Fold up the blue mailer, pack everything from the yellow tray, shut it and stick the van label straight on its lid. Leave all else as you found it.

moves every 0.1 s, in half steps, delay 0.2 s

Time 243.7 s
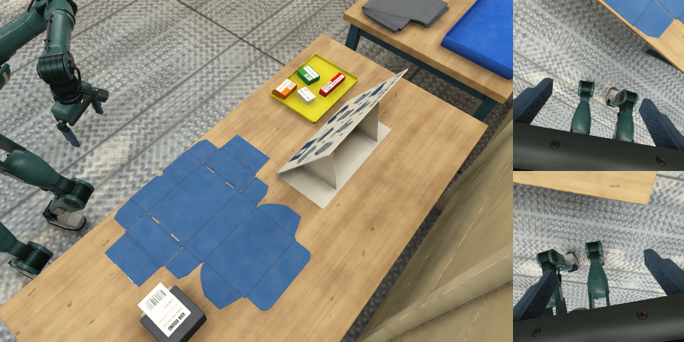C559 R338722338500600500469500405110e283681289 L391717414500600501470501405110e367674483

hold
B501502499
B505506496
B509512492
B514519488
B518524485
B522529482
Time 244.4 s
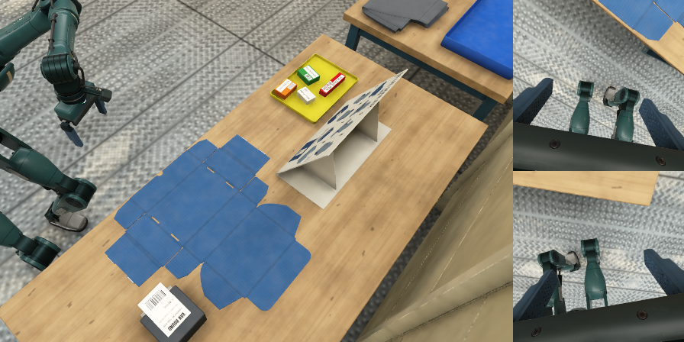C559 R340722339500600500468500405110e284681290 L394717414500600501468501405110e370674484

B525532479
B527535477
B528536476
B528536476
B527535477
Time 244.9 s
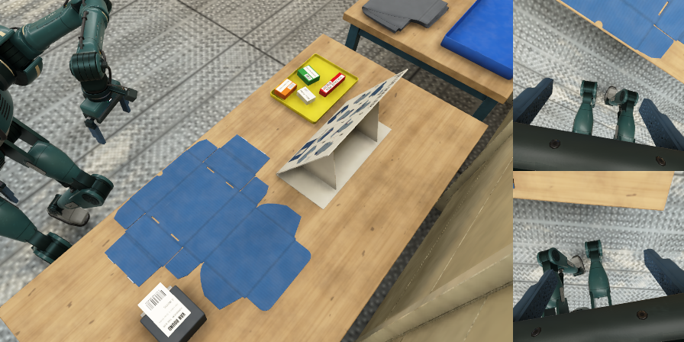C559 R351722346500600500461500408110e291681300 L410717416500600501461501408110e390674488

B526533479
B523530481
B520526483
B515521486
B511515490
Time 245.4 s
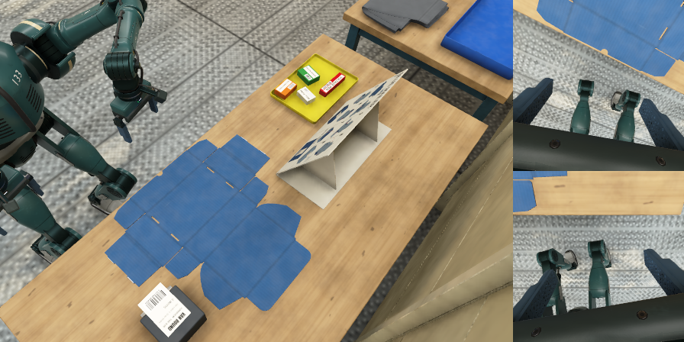C559 R363722351499600500454500411110e301681311 L428717418500600501454501411110e414674490

B506508495
B503503498
B502504497
B505510494
B508516491
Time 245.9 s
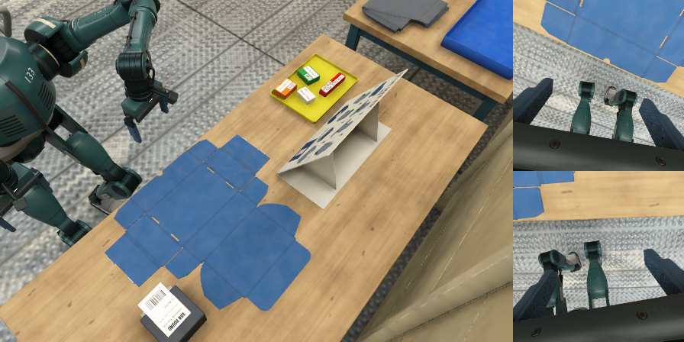C559 R367722353500600500452500412110e304681315 L434717417500600501452501412110e424674490

B511522488
B513527485
B515531482
B516533481
B518535480
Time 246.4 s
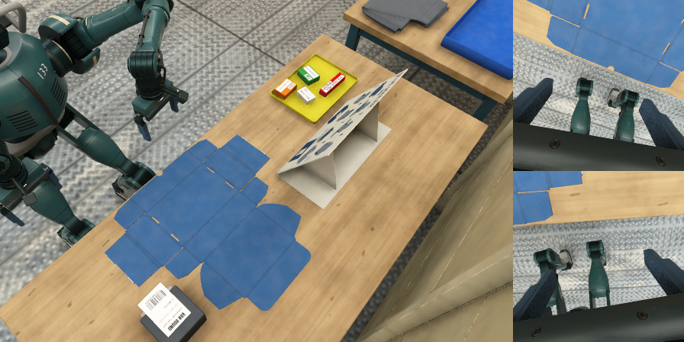C559 R373722358500600500448500414110e308681321 L442717419501600501449501414110e433674492

B519537479
B519538478
B518537479
B517535480
B516532481
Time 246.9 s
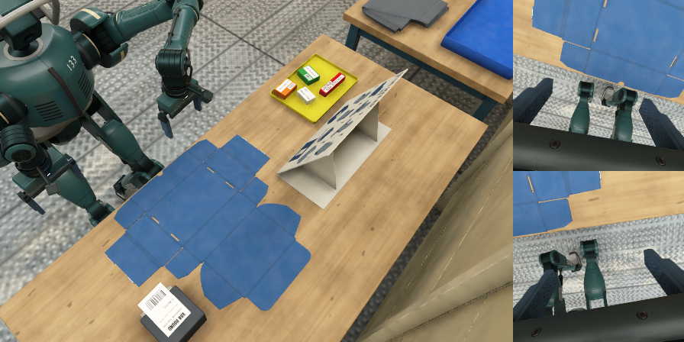C559 R384722365500600500442500418110e316681334 L457717421501600500442501418110e454674495

B514529483
B512524486
B510519489
B507514492
B504508495
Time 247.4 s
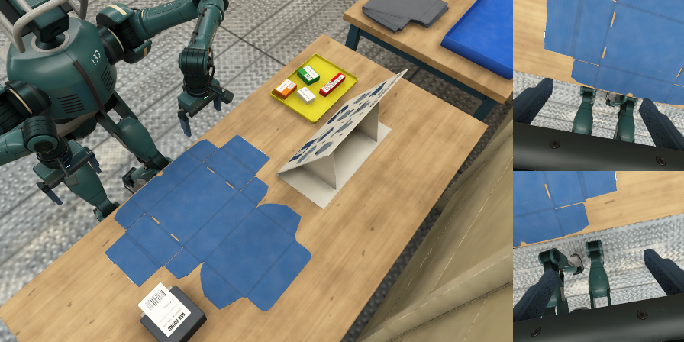C559 R393722371499600500437499422110e324681344 L470717422500600500437501422110e472674496

hold
hold
hold
hold
R531522482500500498494 L517524492498500500494
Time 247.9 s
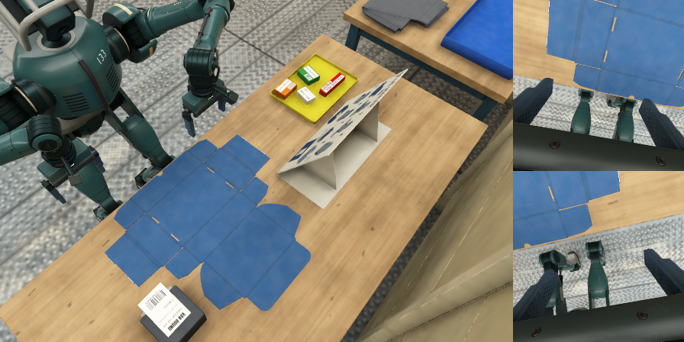C559 R394722371500600500436500423110e326681346 L472717422501600500436501423110e476674496

R562546463503500496500 L534550487496500501500
R580558453 L547564483495500503494
R579556455501500496494e555514494 L547562483
R577556457501500494500e555514496 L545560482496500501494
R577558455501500494494e555518496 L543562482496500501500
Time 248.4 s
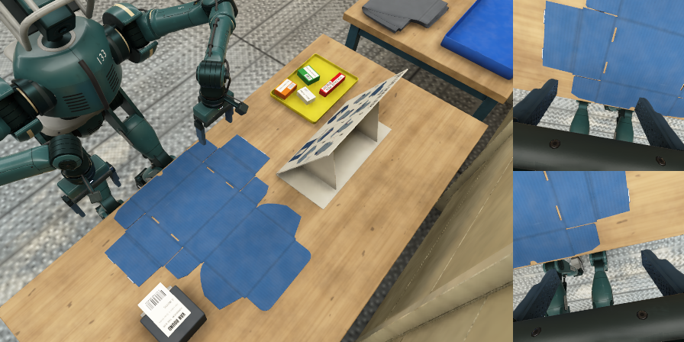C559 R407731365501600501436502423100e333683345 L479727419499600498436498423099e478679495

R577556455501500494500e559522499 L545560484494500501494
R577556455501500494494e561524501 L545560484
R577556455 L543560484496500499494
R577556455501500496494 L543560480496500501500
R577558455501500494500 L543562482494500501494
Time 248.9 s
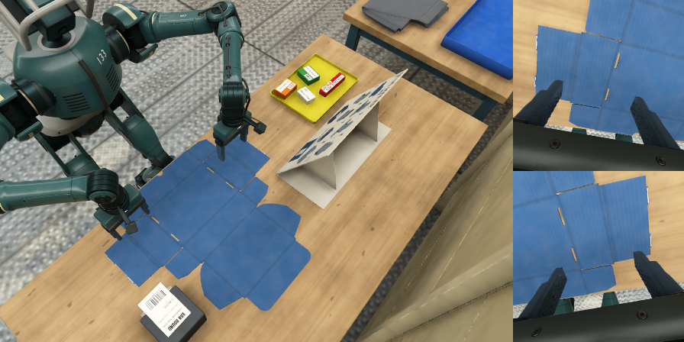C559 R427745353505600503436506423086e348688344 L490743415498600495436494423082e481687493

R573552458503500494494 L541556484
R547534473 L526534490496500499495
R520512489498500498496 L511512496
hold
hold
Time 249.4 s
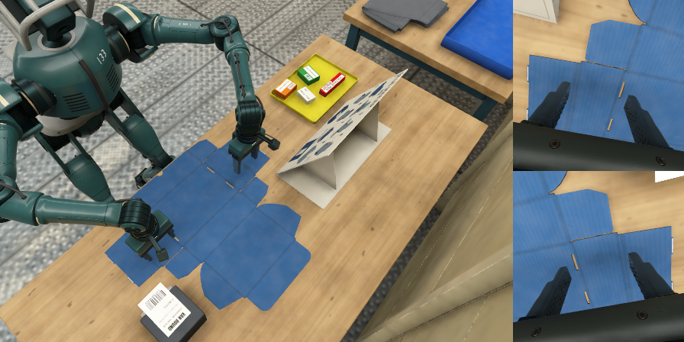C559 R443757344507600505436509423071e364697347 L500755411497600491436491423070e482696489

R514524488 L512528488e497508479
R528546478 L524554473e494524461
R534560475 L529566468e493536452
R532554476 L526560472e492538458
R523548481 L521550479e491530466
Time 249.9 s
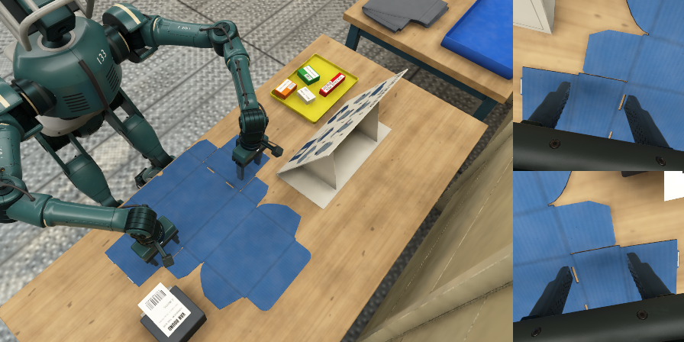C559 R447762341508600504436508423070e367700348 L503762408497600491436491423070e482698485

R516542486 L514544486e494526475
R507532493 L509532491
R504518499 L503522496
R500514500 L500512500
hold
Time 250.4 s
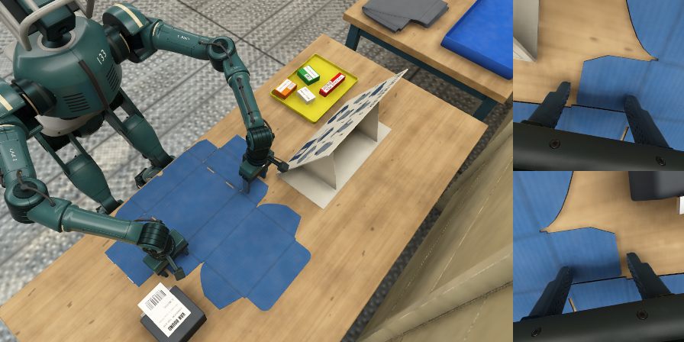C559 R451772337508600504437508423070e374707351 L507773404497600491436491423070e480706477

L500512500
hold
R502512502 L498512498
R509510509 L492510489
R516506516504502499500 L485508482
R517504519 L483506479
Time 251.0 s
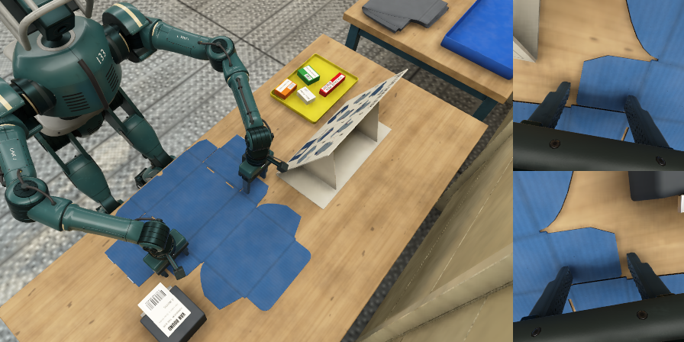C559 R451772337508600503436507423070e375707351 L507773404498600491436492423070e480706477

R514502514 L486504484497502504500
R509494509 L491494491
R509480509 L490480488
R510464514 L488466486
R513456518503498496494 L482456483496502501494
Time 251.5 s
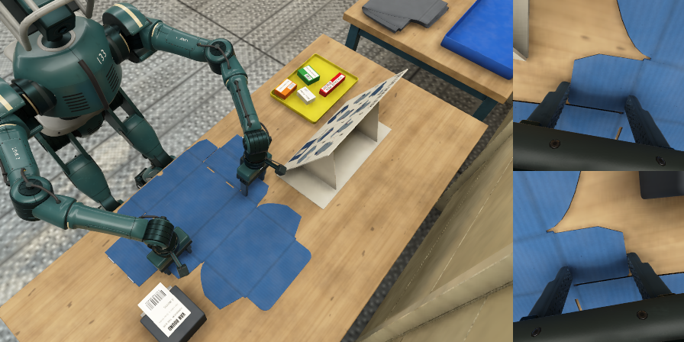C559 R453772339507600503435507424071e377707353 L506773402498600493436493423071e479706474

R519452525 L477452476
R527452534505498497500 L470452467495502505494
R537458548514500490494 L462458456488500512500
R546470555523500483500 L452468444479500519494e495496491
R551494562530498478494 L447492437472502524500e499506496
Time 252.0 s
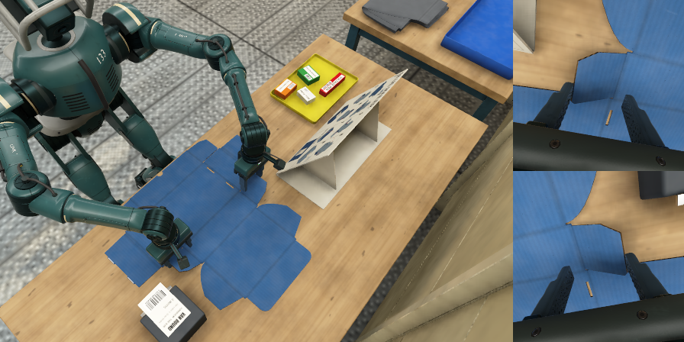C559 R455760341507600502436507424067e378701354 L504761400499600492436493423062e478701473

R553520565530498476500 L445520437472502526494e502530498
R548552558532500476494 L450550444472500526500e508548503
R541576551532500478500e495554491 L459574451474500526494
R528584532527500482494 L474586468478500525500
R524538528521500481500 L476538472477500519494
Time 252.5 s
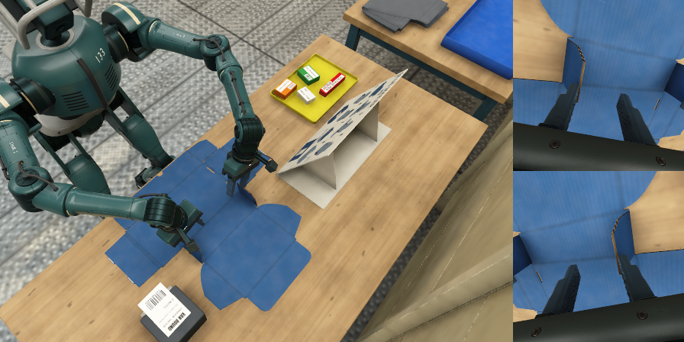C559 R467753355525594522440533427050e380703355 L492753386483594471439467428050e477702471

R511530518514500488494 L484528487486500510500
R507526507 L491526491495500503497
R503514505500500498497 L497516495
hold
L498506498500500502500
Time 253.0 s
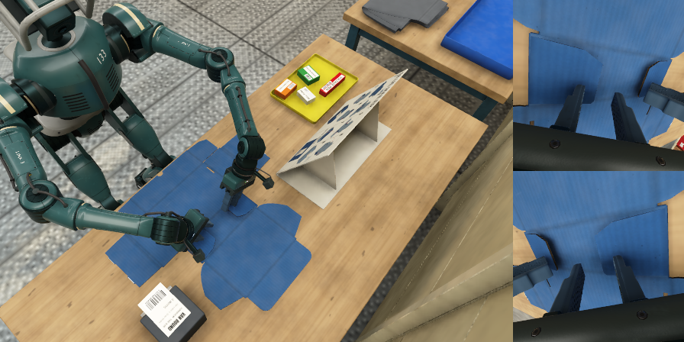C559 R472767361534587536444550434038e379713354 L487768380471587460444450433036e478713472

R501500504 L496500499
R495470509500500502500 L491470505502500498500
R484440514495500505535 L484440514507500495535
R469432518491500509500 L477434529509500491500
R457452520486500510500 L472454540514500490500
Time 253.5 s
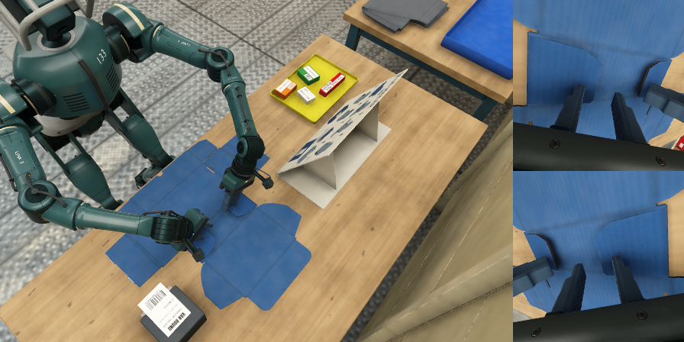C559 R471765361534587535444549433035e378712353 L486766380471587460444451433035e478712473

R444478522486500512500 L468478554516500488500
R432492522486500512500 L466492564516500488500
R420504518486500512500 L470506576514502488500
R411512513486500512500 L473514585514502490500e513476563
R404520508486500514500 L476520595514500490500e511476564
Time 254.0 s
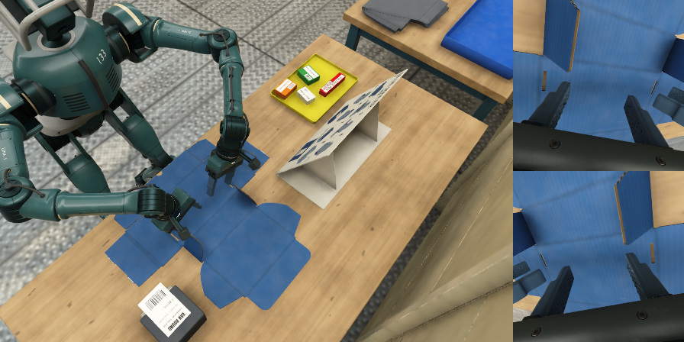C559 R459755367526593525440536428070e370701349 L479756392480593470440464428071e482701482

R398524505488498514500e438480483 L477524600516500490500
R396524503488498512500 L479528602516500490500
R396526503486500512500 L479528602516500488500
R402530504486500512500 L480530596516500488500
R412532505488500512500 L481532586514500490500
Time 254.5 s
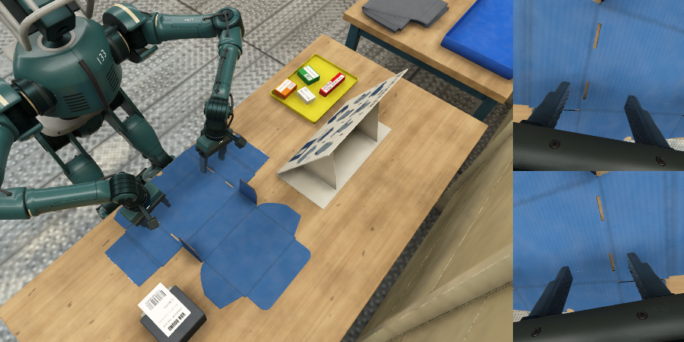C559 R434760369516598513437520425070e353696343 L473761416490598482437479425071e484696499

R430540506493500509500 L482540568509500493500
R448544508 L482544550
R471538506 L490538527
R490524502 L497526510
R500510500
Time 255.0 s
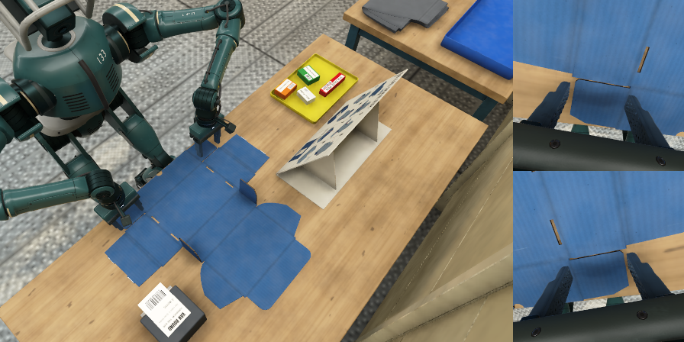C559 R413769370508600504436509424070e341698341 L468770436498600491436491423071e484698512

L500506500
hold
hold
R500506500500498500500 L498510500e500498498
R498508498 L498512500
hold
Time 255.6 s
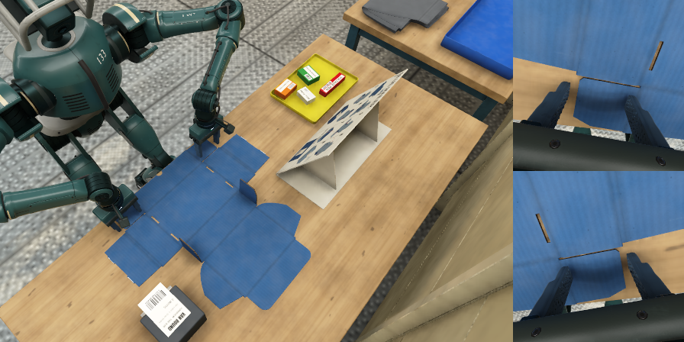C559 R412773370508600505436509424070e340700341 L467773437498600491436492423070e485699512

L498512500
hold
R500508498
R500508500 L496512497
R507508507 L489510490
R514506516 L483506481
R515506518 L481506479
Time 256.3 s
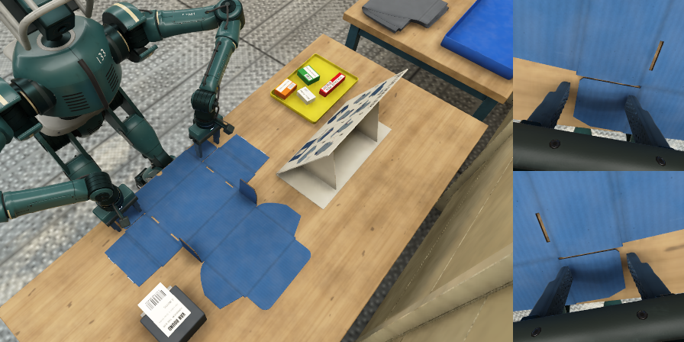C559 R412773370508600504436508423070e340699341 L467773437499600492436493423071e485698511

R510504514 L488504486
R507492509 L491492491
R508480511 L490480488495500505500
R512466514e500480502 L488466484
R515458518503498494494 L485458482495500503494
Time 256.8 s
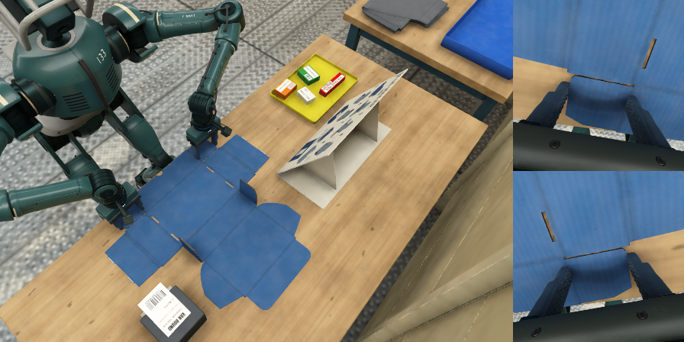C559 R413773372506600503436506423072e343699341 L465773435499600493436494423072e485698509

R521452525 L479452475
R527452534507498495500 L473450466493500505494
R538460546516500488494 L462456454486500512500e496486483
R545470553523500481500 L454470445477502521494e499498492
R550494560530500476494 L449492438470502526500
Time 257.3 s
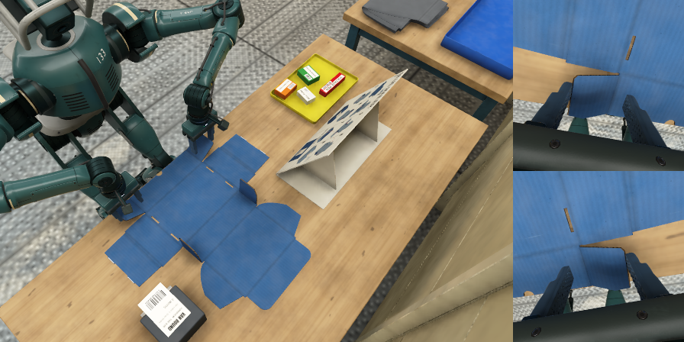C559 R415761375507600502437506423068e345693342 L463761433499600493437494423065e484693507

R551520562532500474500 L449520436470500528494
R546550557534500475494 L452550440470500528500
R539574548533498479500 L461574450472500528494
R529582535529498482494e495560491 L475582466476500525500
R524540528521500479500 L478538472475500519494
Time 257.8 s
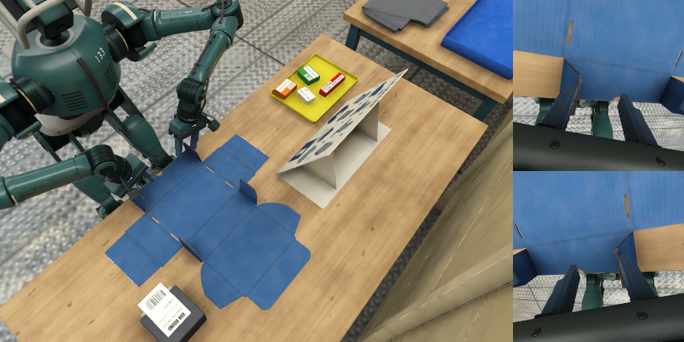C559 R426754389525595521440532427052e347695342 L451754419483595472439468427053e484694504

R511528518512500486494 L484528484484500510500
R507526509 L494524489493500505494
R503514505502500498495 L497514495
R500508502
hold
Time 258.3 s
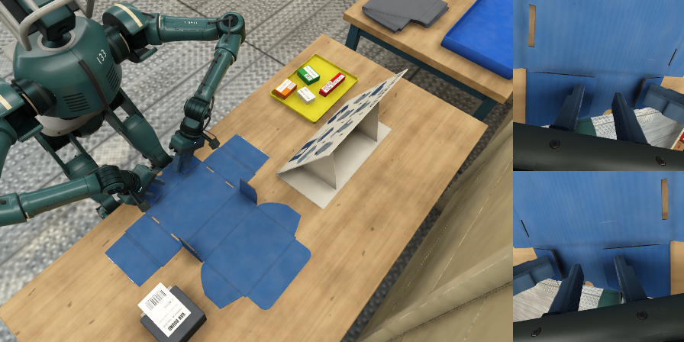C559 R431768394534587536445550433040e347706341 L447768413471587460445450433035e486706505

R500500502500500502500 L500500498500500500500
R487476492491500509500 L505472493502500498500e498476490
R475452480480500515494 L512444486507500495540
R464454472472504512500 L522446477510498485540
R459474474471506508495 L528470472513498480540
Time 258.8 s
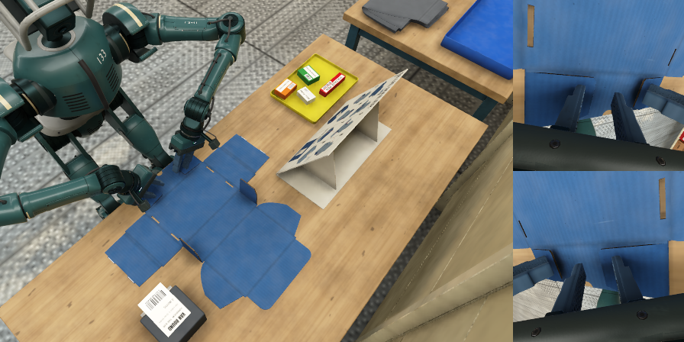C559 R430767394532588534444547432035e347704341 L447767412471587460445451433035e485705504

R457488473469506503500 L536494465513496478540
R457490475467506503494e487464506 L538508461514496476540
R464496485467504505500e505462509 L536516459514498476540
R471500492467502505496 L537520457514498476533
R474504496467502505500 L537526455514498476500
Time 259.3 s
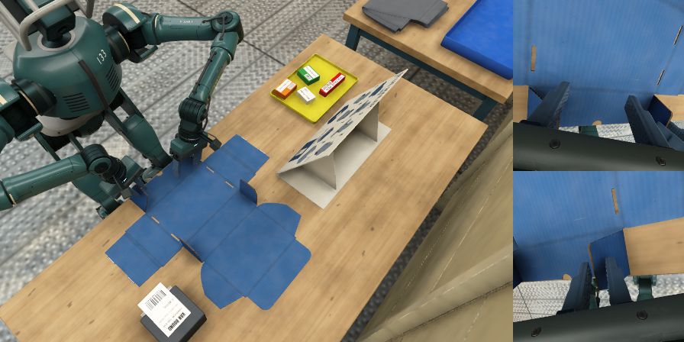C559 R420759387527596508438523425018e343694342 L455760405487594469440468427076e483696492

R476502496471502506495 L535532453514498474500
R484502498481500505500 L533536452514498472500
R494500499491500503497 L529536454512498472500e463502424
L519536468e473504448
R500500500500500500497 L510536487503500492500e489514476
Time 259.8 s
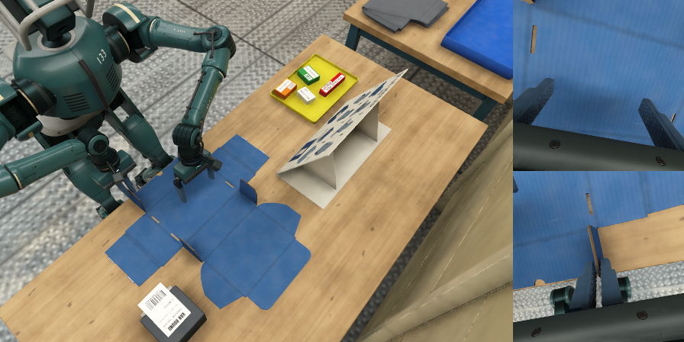C559 R413759385523596482437501423008e349688345 L464767393509598482436492423109e477695473

L504538499e499520492
L500534500
R500500500500500500504 L500532500
hold
L500532500
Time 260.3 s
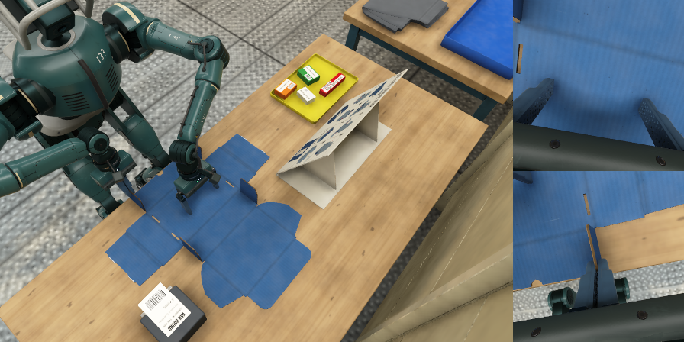C559 R413759385522596481436500423002e350687345 L467773389518597486436501423108e473697466

hold
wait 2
R509494493504498503500
R518486485507498507500
R535482471510500512500
R548484461512500514500
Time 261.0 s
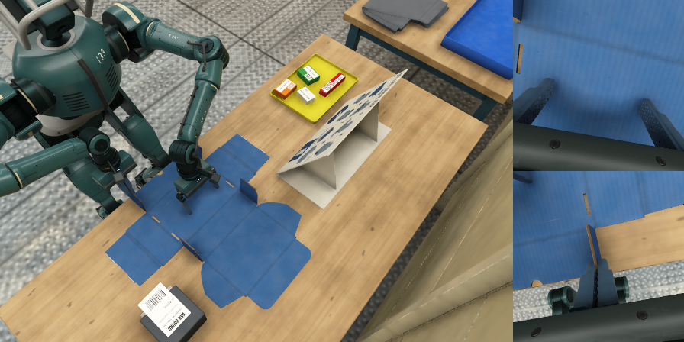C559 R414759385520597483437500423002e350687345 L467773389518597486437501423108e473697466

R557494454514500516500
R564508449516502516504
R562530449516502516500
R557548454518504517500
R542562464516502516500
